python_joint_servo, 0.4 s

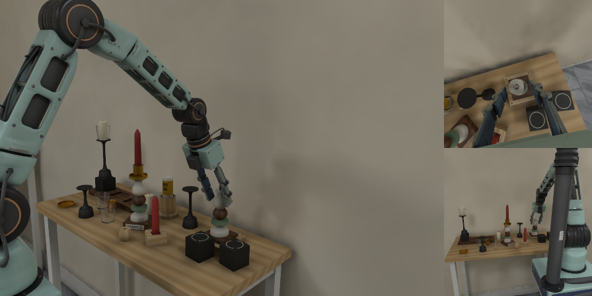R joints 5 21 5 106 -4 29 3, 606 -12 143, 40 -1 -92, -1 -100 1, 59. Torso joints 245. Base. Camera -158 -708 517, 73 65 -22, 67 -74 3
arm.servo_j([0.088, 0.374, 0.085, 1.844, -0.078, 0.513, 0.048])
arm.gripper.move(0.059)
torso.move(0.245)
base.move(0.000, 0.000, 0.000)

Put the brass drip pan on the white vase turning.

arm.servo_j([0.072, 0.222, 0.110, 1.832, -0.063, 0.685, 0.045])
arm.gripper.move(0.080)
